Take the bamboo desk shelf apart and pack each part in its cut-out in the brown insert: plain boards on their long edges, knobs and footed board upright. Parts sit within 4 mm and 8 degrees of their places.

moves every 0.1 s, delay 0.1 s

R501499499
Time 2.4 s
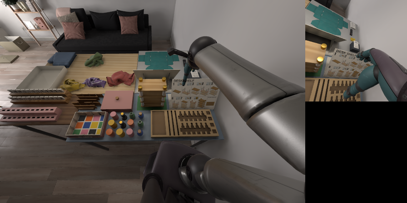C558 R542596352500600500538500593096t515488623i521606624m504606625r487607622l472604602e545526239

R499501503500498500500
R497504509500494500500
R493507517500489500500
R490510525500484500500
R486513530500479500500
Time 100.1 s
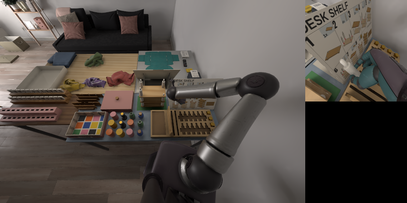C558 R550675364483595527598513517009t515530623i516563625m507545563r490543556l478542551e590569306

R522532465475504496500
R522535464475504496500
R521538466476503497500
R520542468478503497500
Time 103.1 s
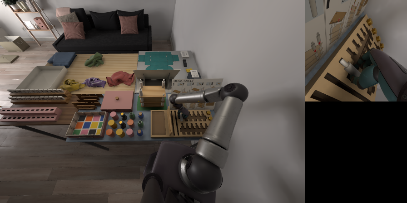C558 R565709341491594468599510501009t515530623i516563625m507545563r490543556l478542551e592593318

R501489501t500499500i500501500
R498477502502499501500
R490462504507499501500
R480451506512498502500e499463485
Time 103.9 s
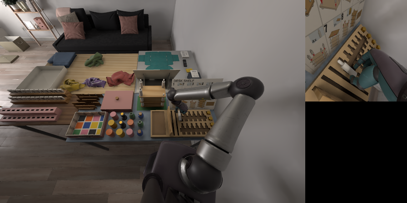C558 R555688344489599488599512507012t515528624i516565625m507545564r490543557l478542551e591579312

R454452504525497504500i499502501m500499504r500499504l500499504
R454455504525496504500t500498501m500500502
R454459504525496504500t500499500i500501500m500500502r500500502l501498504
R454463504526496504500e475479495
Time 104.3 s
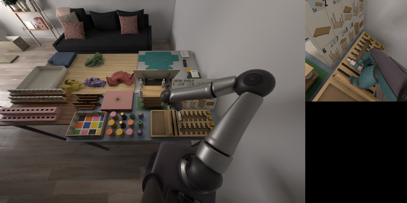C558 R540673347485598515598513514015t515526625i515567626m507544569r490541561l478540556e585566307

R454468503526497504500m500500502r500500502l501499503
R454472504526497504500m500500502r500500502
R454477504525497504500r500500502
R453481504525496504500m499500502r500500502l500500501
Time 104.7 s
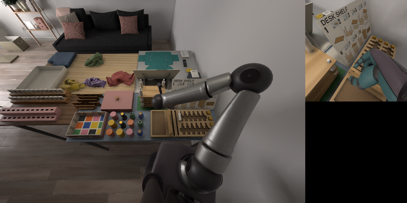C558 R525663350480589541597512521015t515526624i515568626m507544571r490541564l479539559e577560306

R454486504525496504500m499500502
R454490505526496504500r500499501e455513522
R454494505526497504500m500500502e451520525
R453498506526497504500
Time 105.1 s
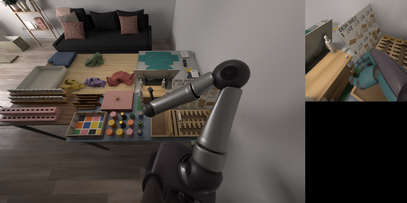C558 R510658353474574562595509528015t515526624i515568626m506544573r490540566l478539560e564560311

R453501507526497504500
R453503509526497504500
R452504513525496504500
R454506517523497503500
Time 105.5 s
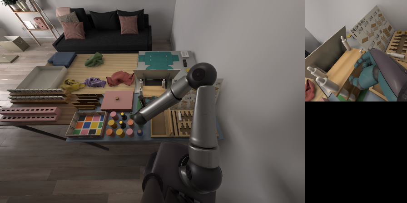C558 R495657356469552580594505533015t515526624i515568626m506544574r490540566l478539560e547568319

R462508521518497502500
R472508521512498501500
R484506516507499501500
hold
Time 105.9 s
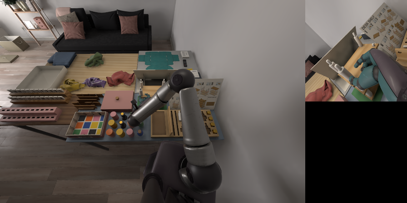C558 R483659363466536587593500536015t515526624i515568626m506544574r490540566l478539560e532578322

hold
hold
hold
R498502505t500494500i500505500
R496505512
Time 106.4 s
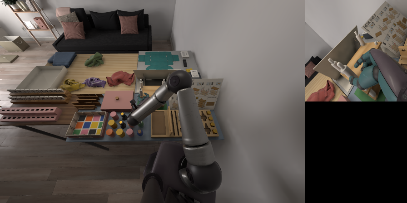C558 R481660365466534588593500536015t515526624i515568626m506544574r490540566l478539560e530580323

R494506516
R494506516
R496503511
hold
